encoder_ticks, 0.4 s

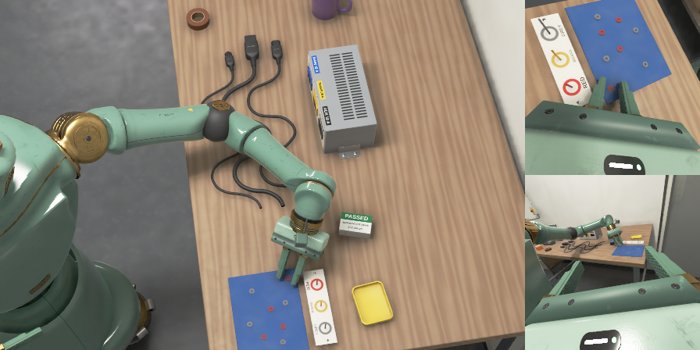R joints 29 28 6 142 -108 81 -47, 415 -109 1019, 27 96 -7, 96 -26 5, 110. L joints 59 60 -34 78 -107 99 -98, 579 371 820, 18 -62 -76, -96 -28 0, 24. Torso joints 184. Camera 1078 -168 2593, -35 34 -87, 74 67 -3
2381,2366,2111,3664,819,2975,1514,110,2722,2729,1660,2940,833,3170,932,24,184

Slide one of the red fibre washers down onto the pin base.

2381,2366,2111,3665,819,2975,1514,110,2846,2724,1542,2996,667,3257,1017,24,184
